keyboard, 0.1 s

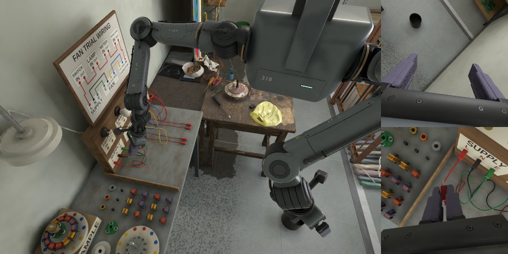R -314 844 575, -37 91 -20, -52 -2 86, 12. L 322 653 205, 52 85 2, 39 -22 -89, 94. Camera 1040, -3 76 65, 100 4 0

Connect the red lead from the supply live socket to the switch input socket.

R> a11 r5 w1 e8 j3 x12
